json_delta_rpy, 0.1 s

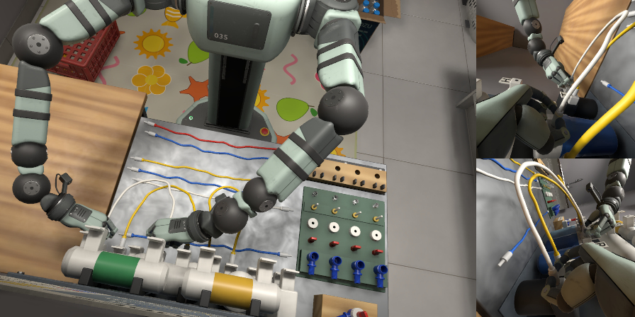R 646 -226 94, 42 25 -87, -2 96 27, 2, tips 15 29 90, 16 48 91, 5 38 52, -9 37 47. L 648 -77 164, 41 -24 -88, 2 97 -26, 2, tips 14 -28 90, 16 -48 91, 5 -38 52, -8 -37 47. Base. Camera 755 37 956, -41 3 -91, -16 98 10

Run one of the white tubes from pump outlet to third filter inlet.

{"right": {"grip": 0.01, "thumb": {"thumb_x": 0.8, "thumb_y": -2.1, "thumb_z": 1.1}, "index": {"index_x": -0.8, "index_y": 3.0, "index_z": 1.0}}, "left": {"grip": 0.01, "thumb": {"thumb_x": 0.8, "thumb_y": 2.4, "thumb_z": 1.1}, "index": {"index_x": -0.1, "index_y": -2.3, "index_z": 1.0}}}
